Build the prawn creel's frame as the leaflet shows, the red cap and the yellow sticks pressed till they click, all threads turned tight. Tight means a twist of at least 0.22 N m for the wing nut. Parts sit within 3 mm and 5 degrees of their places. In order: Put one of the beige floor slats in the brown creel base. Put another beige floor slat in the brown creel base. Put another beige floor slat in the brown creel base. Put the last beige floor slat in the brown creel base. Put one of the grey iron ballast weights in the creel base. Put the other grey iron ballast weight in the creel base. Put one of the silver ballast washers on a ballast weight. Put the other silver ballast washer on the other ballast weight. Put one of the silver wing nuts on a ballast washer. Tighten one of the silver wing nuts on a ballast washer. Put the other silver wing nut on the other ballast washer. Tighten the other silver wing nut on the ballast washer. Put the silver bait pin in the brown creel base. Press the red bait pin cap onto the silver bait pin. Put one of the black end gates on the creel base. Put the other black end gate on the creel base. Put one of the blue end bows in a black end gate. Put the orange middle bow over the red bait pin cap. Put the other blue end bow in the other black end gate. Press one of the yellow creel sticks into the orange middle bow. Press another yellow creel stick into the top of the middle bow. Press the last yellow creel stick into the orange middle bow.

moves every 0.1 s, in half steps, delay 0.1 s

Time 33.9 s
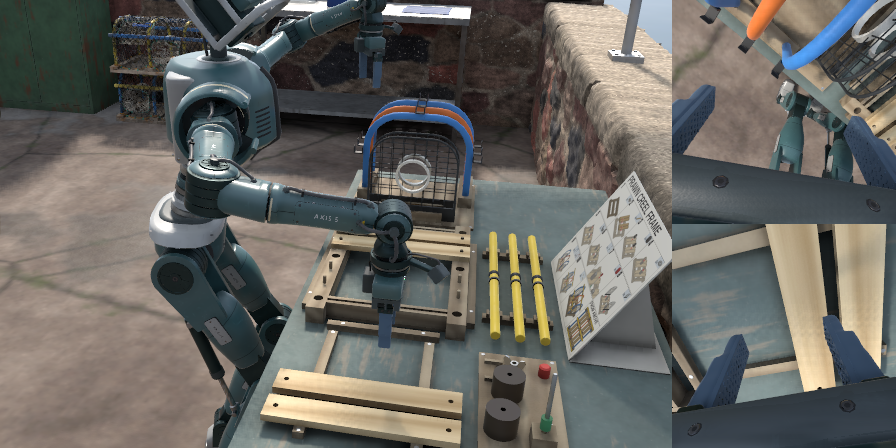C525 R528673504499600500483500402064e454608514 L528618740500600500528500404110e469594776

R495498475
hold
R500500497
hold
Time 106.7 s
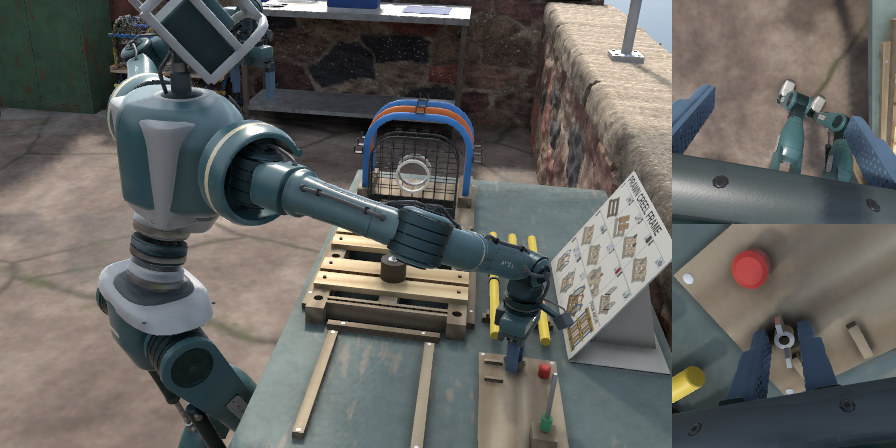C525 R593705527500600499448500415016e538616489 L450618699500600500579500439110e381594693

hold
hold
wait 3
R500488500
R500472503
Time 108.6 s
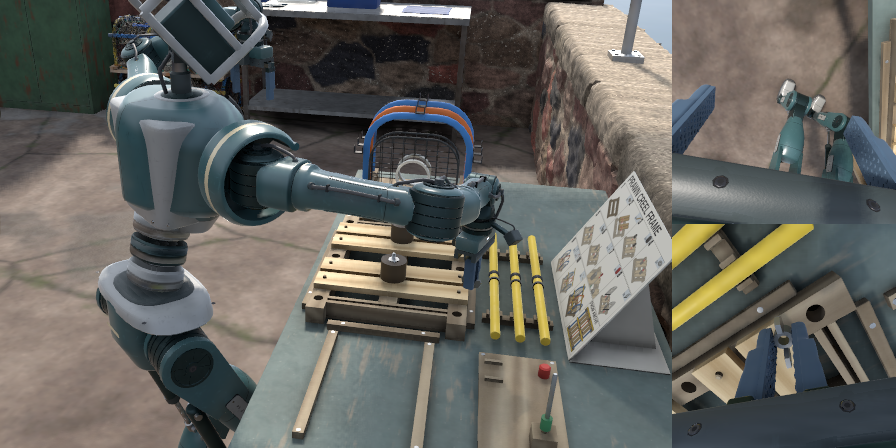C525 R575683573500600499449499414015e546611506 L450618699500600500579500439110e381594693

R462486598
R461486596e515492576
R461486596
R464486596
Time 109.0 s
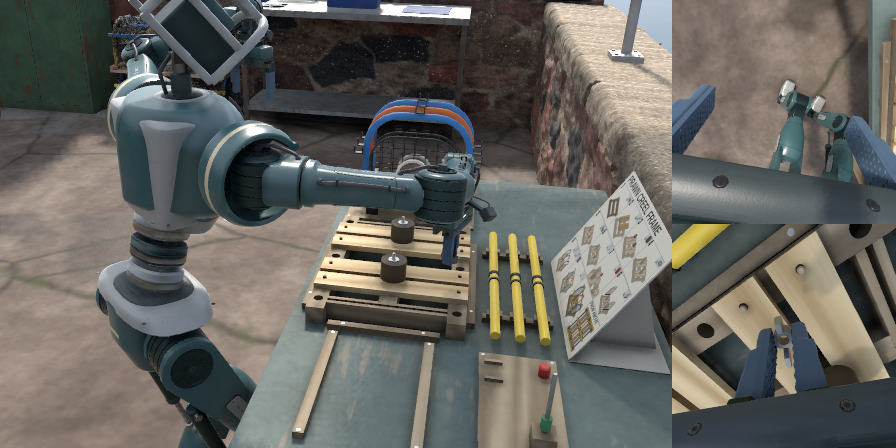C525 R566680594500600499449499414015e549610522 L450618699500600500579500439110e382594693

R462486598
R461486596
R461486596
R461486596e484494590
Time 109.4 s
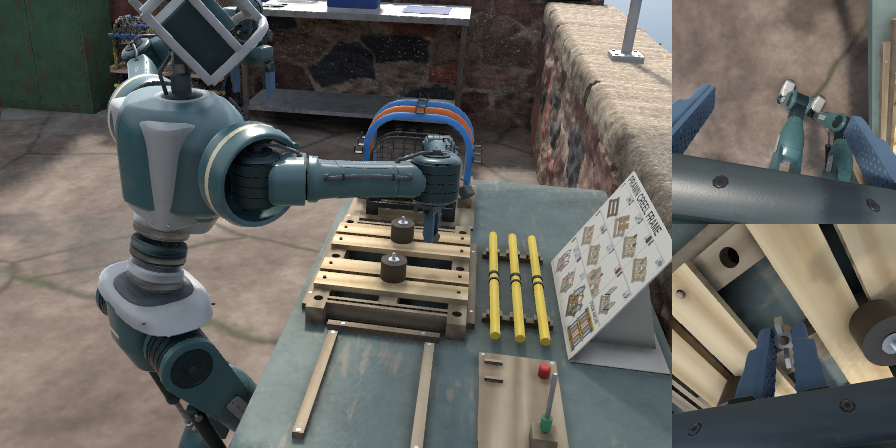C525 R558677615500600499449499414015e548611541 L450618699500600500579500439110e382594693

R461488596e478490595
R464488591
R468488580
R473488567
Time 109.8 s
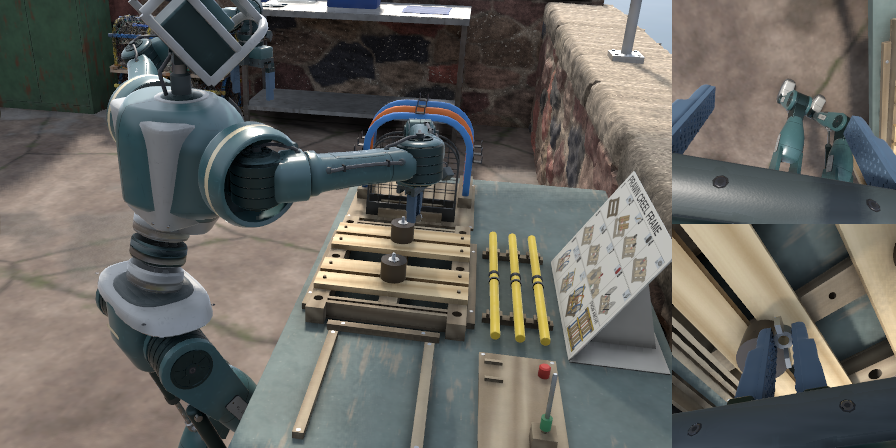C525 R550674634500600499449499414015e543609560 L450618699500600500579500439110e382594693

R480496551
R487502537
R494510518
R500514506
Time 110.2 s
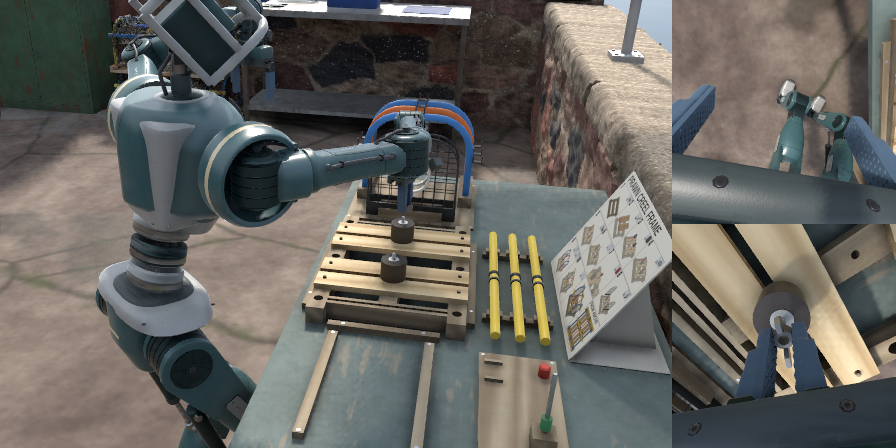C525 R547675642500600500449500414015e538611568 L450618699500600500579500439110e382594693

R500510500
hold
hold
hold
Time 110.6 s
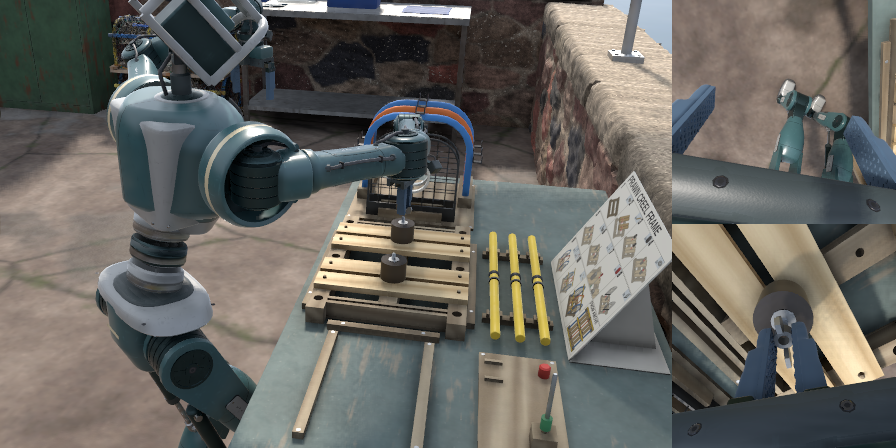C525 R547676642500600500449500414015e538611568 L450618699500600500579500439110e382594693

R500506500
R501510502
R501512502
R500510500
R500510500
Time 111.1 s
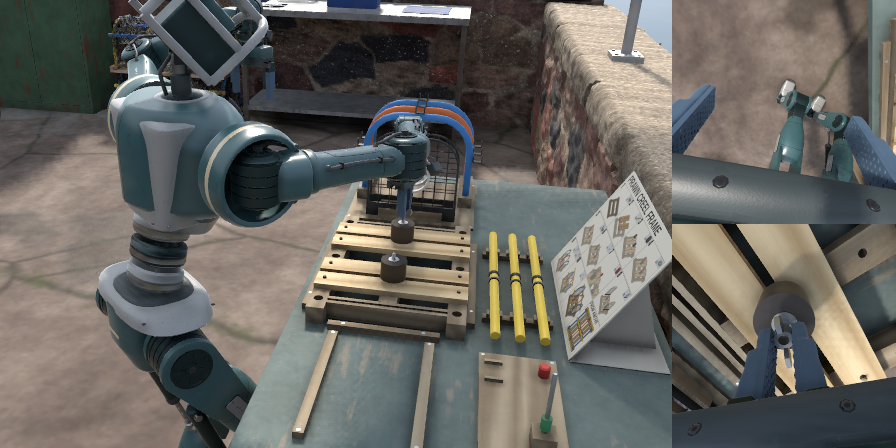C525 R547678643500600500449500414015e538613569 L450618699500600500579500439110e382594693

R500510500
R500512500
R500512500
hold
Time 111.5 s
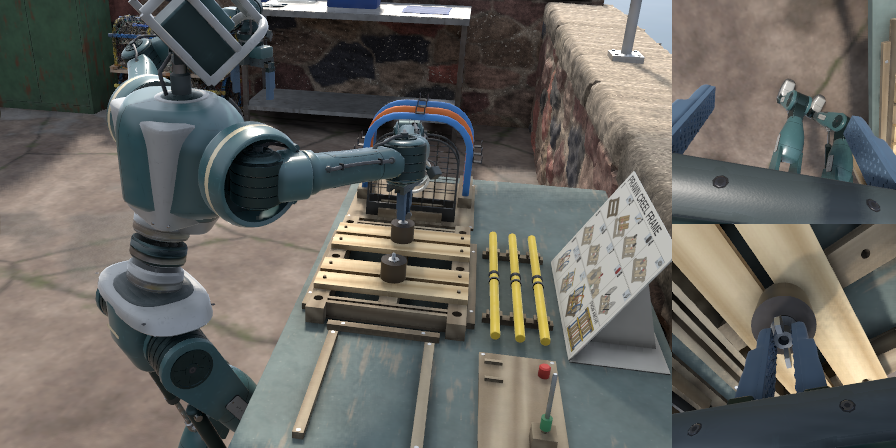C525 R547681643500600500449500414015e538614569 L450618699500600500579500439110e382594693

hold
hold
R500504500500502500510
R500504500500502500509
hold
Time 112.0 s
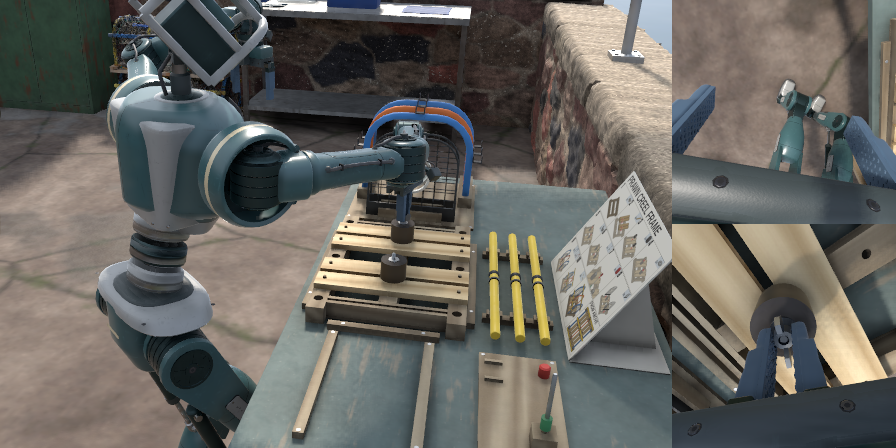C525 R547681642500600500448500415020e538614569 L450618699500600500579500439110e382594693

hold
R500494500
R500484500
R502472499
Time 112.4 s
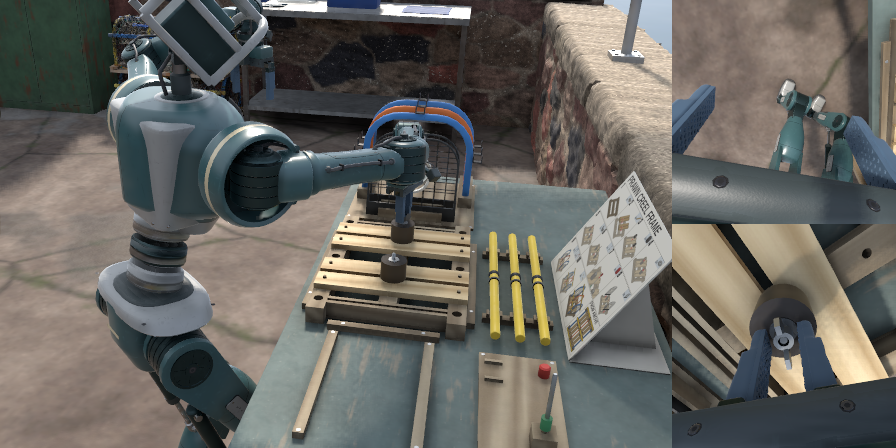C525 R547680643500600500448500415024e538613569 L450618699500600500579500439110e382594693

R500464500
R496468495498500501487
R489484483e510482487
R486502475500500500481
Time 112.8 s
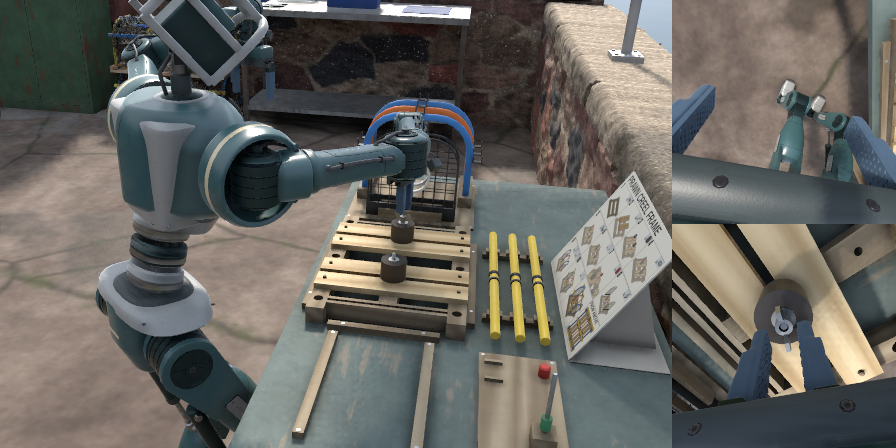C525 R547674642500600499448499415015e539610567 L450618699500600500579500439110e382594693

R488510473
R490516482
R495518494
R492512506500490500500
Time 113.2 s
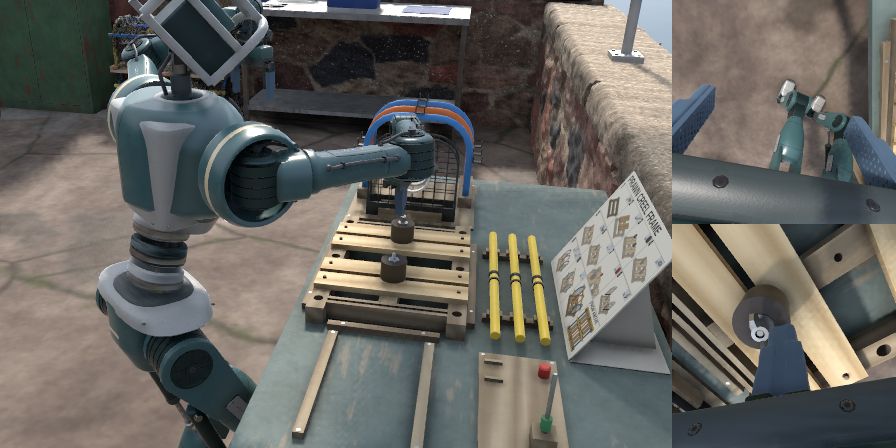C525 R544676637500600500448500415000e541611563 L451618699500600500579500439110e382594693

R484506521500476500500
R483502533500466500500
R492500541498462501500
R510500539500462500500
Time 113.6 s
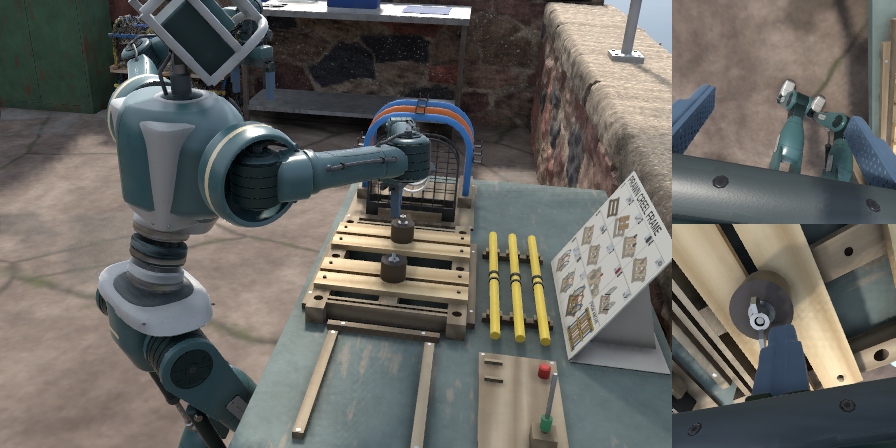C525 R542678643500600499468499405000e538612569 L450618699500600500579500439110e382594693

R521500537501462502500
R533500524500462500500
R539500509502462499500
R542500491502462499500
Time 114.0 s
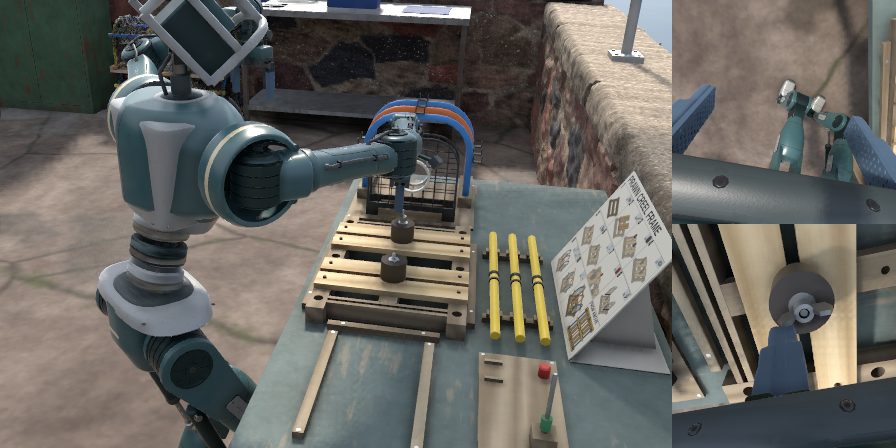C525 R546678648499600499492499400000e533613576 L450618699500600500579500439110e382594693

R539500478500462500500
R526500465500462500500e524494467
R509502458500462500500e530490459
R498502457499462498500
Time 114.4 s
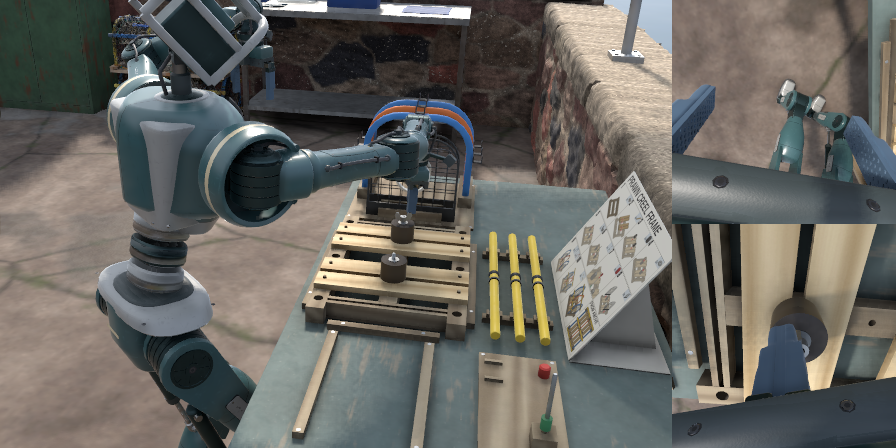C525 R553678644499600500521500402000e538612569 L450618699500600500579500439110e382594693

R480500464500462500500
R467500476500462500500
R458500488500462500500
R456500503498462501500
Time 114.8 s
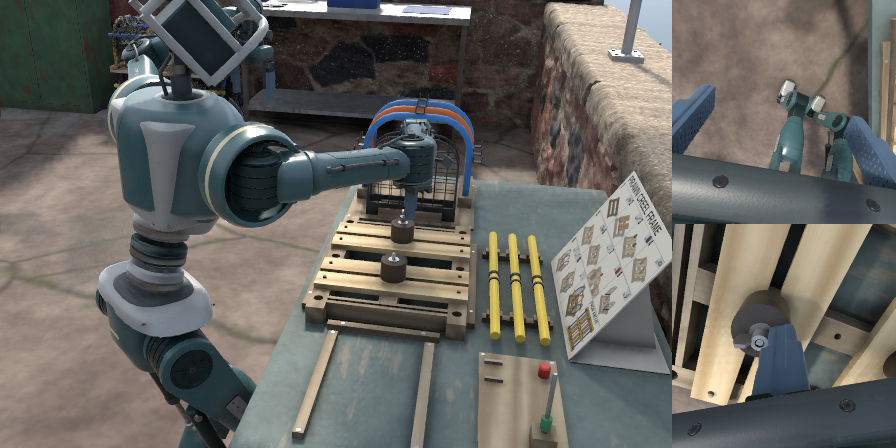C525 R549678637500600500547500412000e541612563 L451618699500600500579500439110e382594693

R461500520498462501500
R473500533498462501500
R484500543500462500500
R502500543500462500500
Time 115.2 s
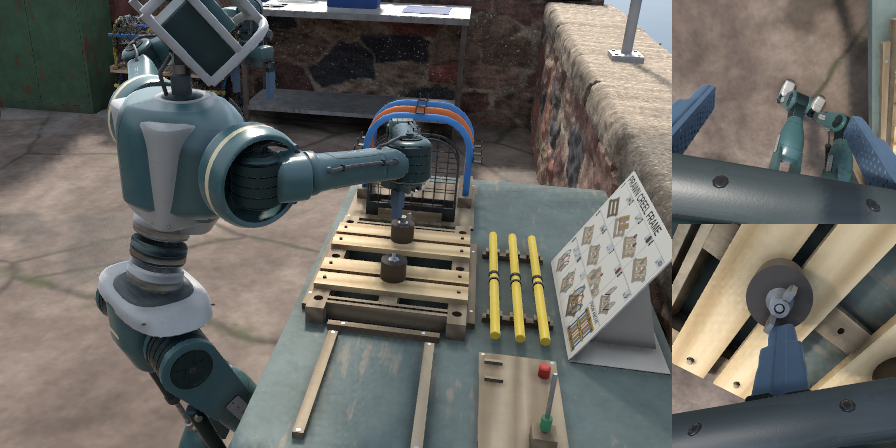C525 R542678641500600499570499429000e538613569 L451618699500600500579500439110e382594693

R520500539501462502500e473498539
R533500527503462500500
R540500513502462499500
R541502496502462499500
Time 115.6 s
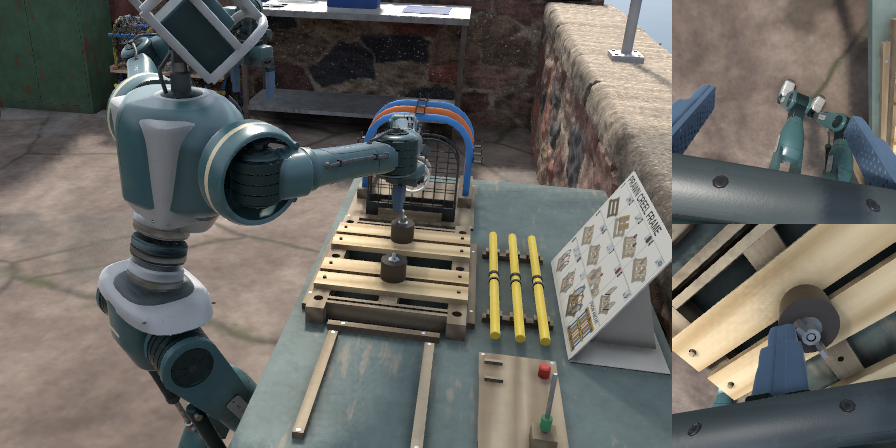C525 R546678648499600499587500451000e533613575 L450618699500600500579500439110e381594693

R540500482502462499500
R533500467500462500500
R516500460499462498500
R499502459499462498500
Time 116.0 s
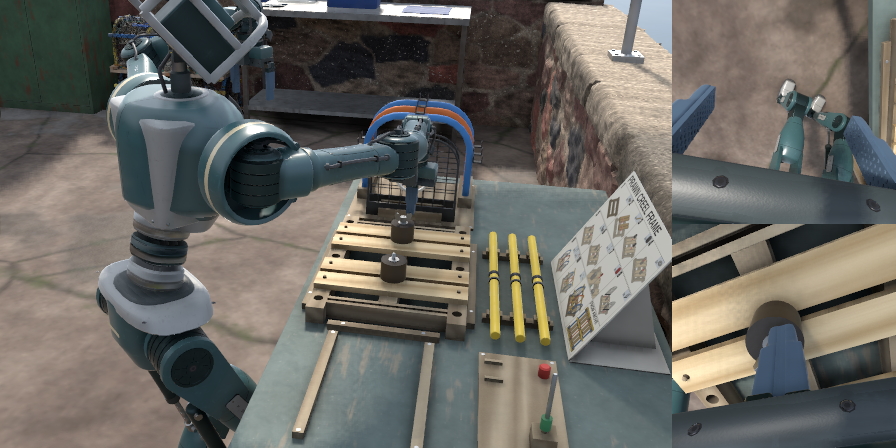C525 R553678644499600499597501478000e537613570 L450618699500600500579500439110e381594693

R485500460500462500500
R470500471500462500500e520494465
R461500485500464500500e510490478
R457502502498464501500
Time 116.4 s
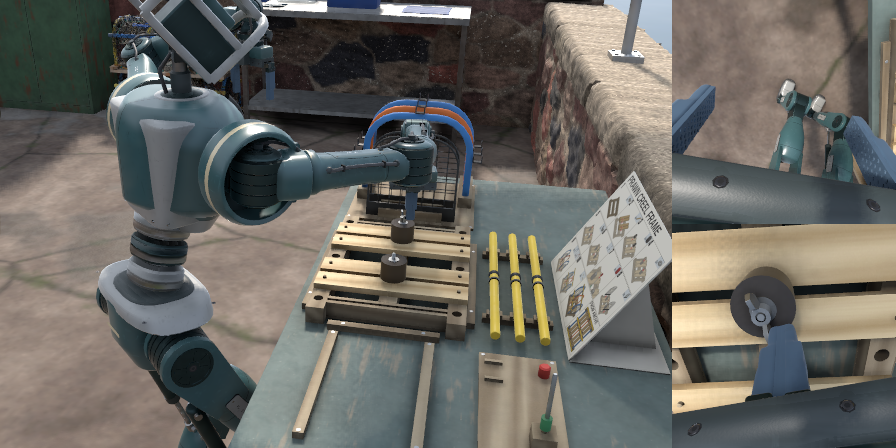C525 R549678637500600500600500506000e541612563 L451618699500600500579500439110e381594693

R459500516498462501500
R468500530498460501500
R483500538500462500500
R497500542501462502500
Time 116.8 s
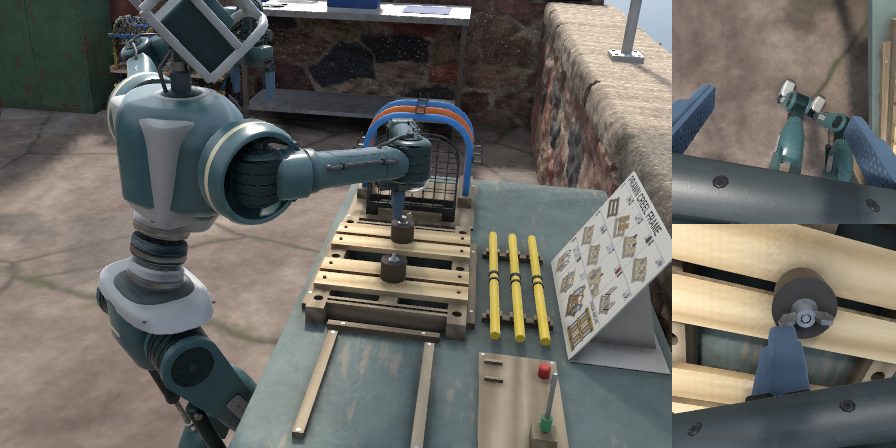C525 R542678641500600499594500534000e538613568 L451618699500600500579500439110e381594693

R514500541501462502500
R529500531500462500500
R538500517502462499500
R544500502502462499500
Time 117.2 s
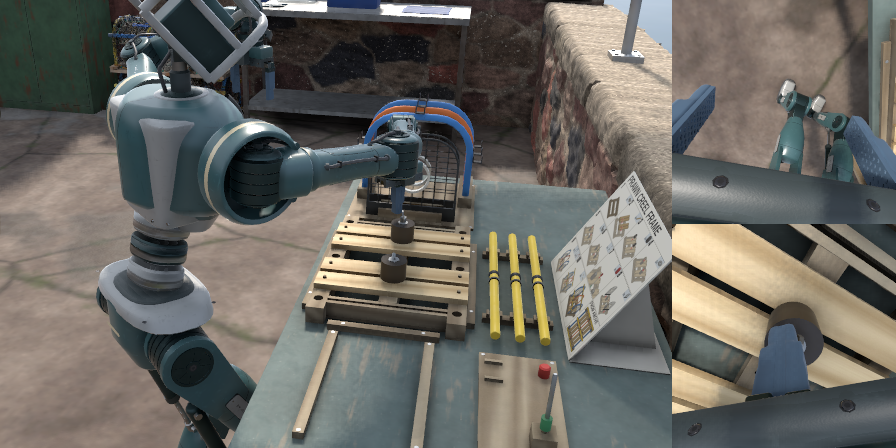C525 R545678648499600499581501559000e533614575 L450618699500600500579500439110e381594693

R540500485500464500500
R531500471500464500500
R522500461502462499500e531492456
R506502458502462499500e533490449
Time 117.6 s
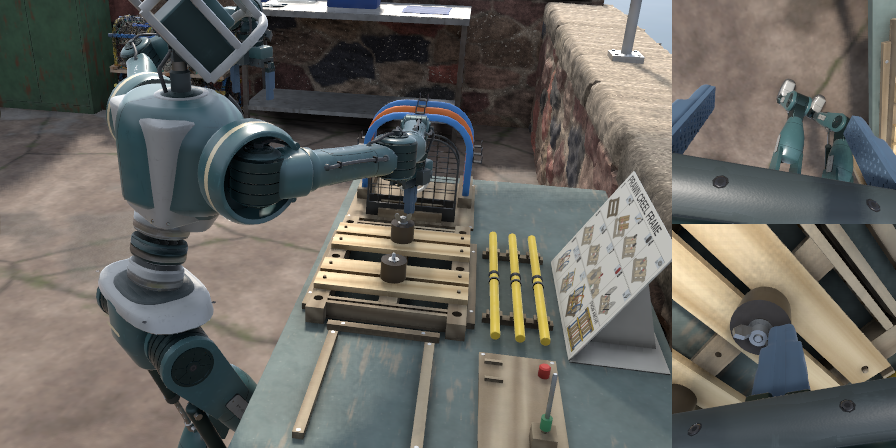C525 R552678645499600499562501579000e537613571 L450618699500600500579500439110e381594693

R489500459499462498500
R474500467497462500500
R462502480498462501500
R458502497500462500500
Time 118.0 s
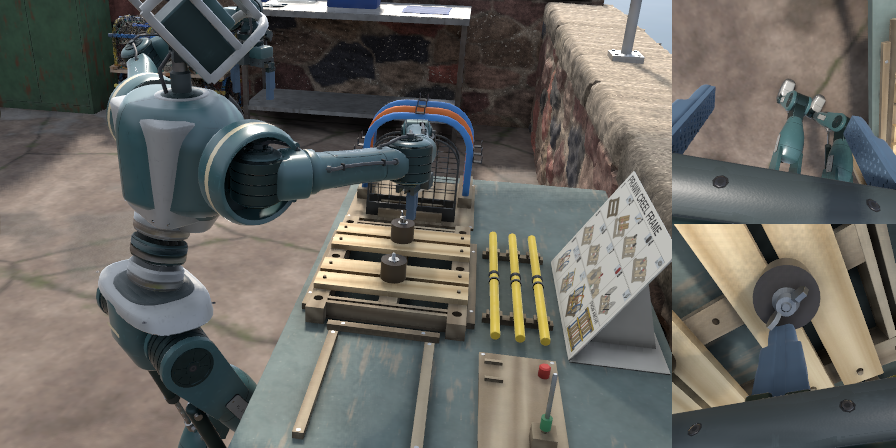C525 R550678637500600500537500593000e541613563 L451618699500600500579500439110e381594693

R458502512500462500500
R464500525498462501500
R477500538498462501500
R494500542501462502500
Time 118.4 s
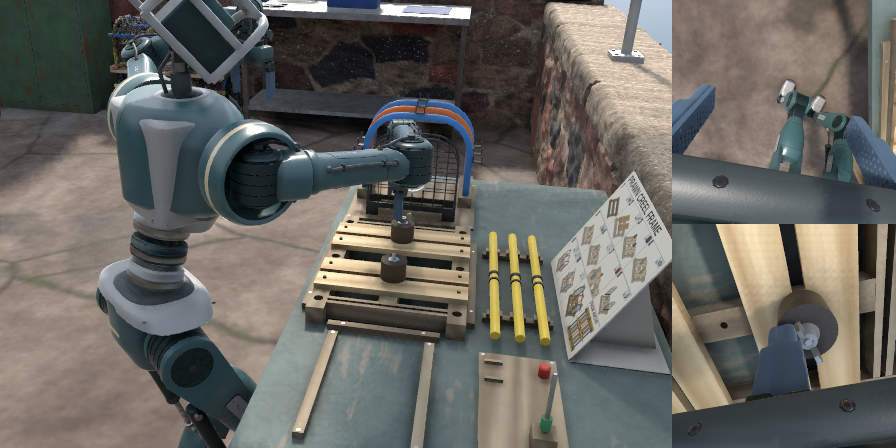C525 R542678640500600499510501600000e539613567 L450618699500600500579500439110e381594693

R508500543501460502500
R526500533500462500500
R537500521500462500500
R542500506502462499500
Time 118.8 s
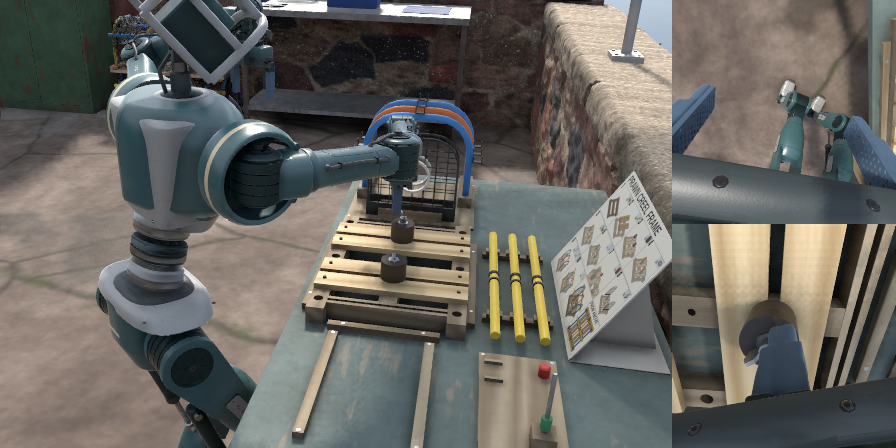C525 R545679648499600498481501598000e533614575 L450618699500600500579500439110e381594693

R542500491502462499500
R535500476502462499500e518492475
R524500464500462500500
R516500466500472500500
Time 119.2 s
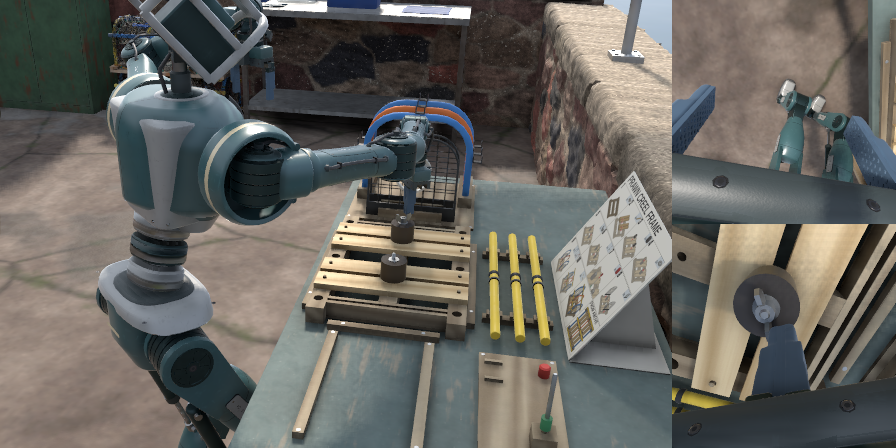C525 R552679645500600499454500589000e536614572 L450618699500600500579500439110e381594693

R507500481500486500500
hold
hold
hold
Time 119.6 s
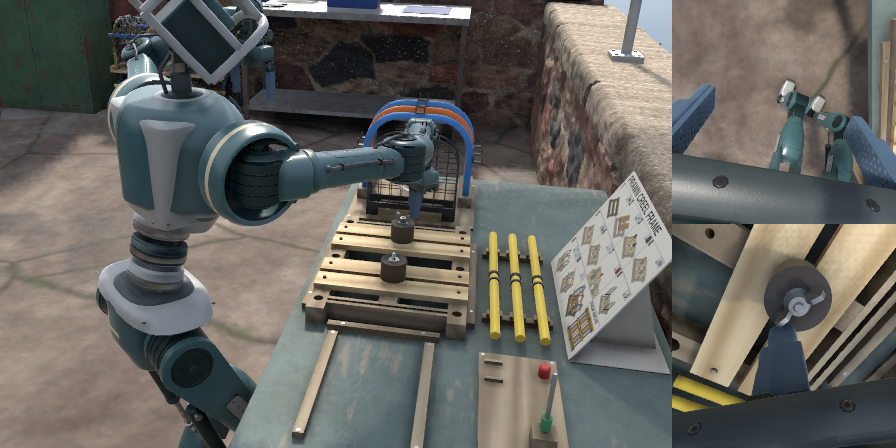C525 R554679642500600499446500584000e538613569 L450618699500600500579500439110e381594693

R490500485500484500500
R480500470500470500500
R470500471500464500500
R465500480500464500500
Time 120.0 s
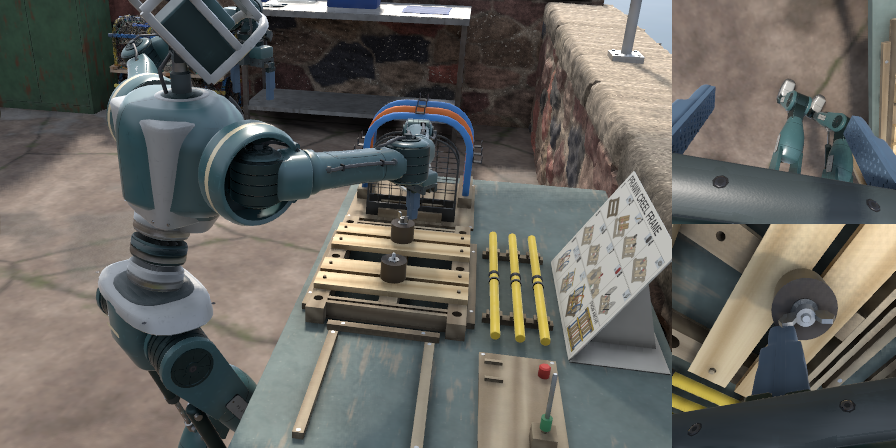C525 R551678638500600500434500575000e541613564 L451618699500600500579500439110e381594693

R472494492498476501500
R490484501498492501510
R500478506500500500508
R501478510500500500522
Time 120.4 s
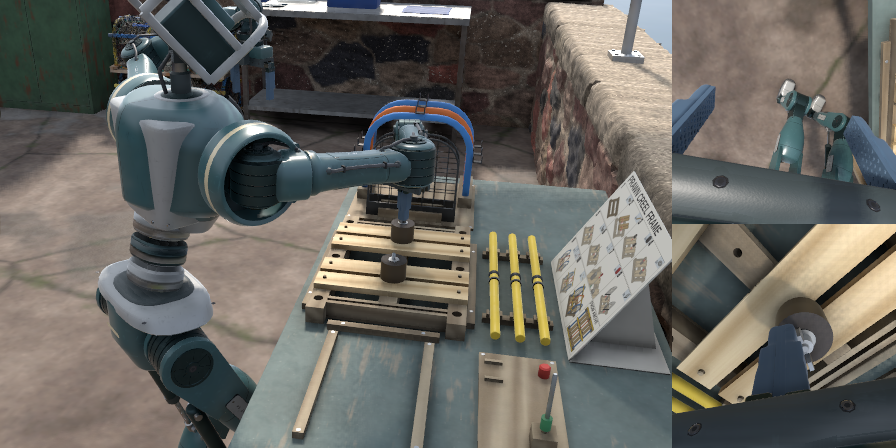C525 R547676637500600499424501565005e541612563 L451618699500600500579500439110e381594693

R501486520
R503496529500500500522
R502500524
R501500517
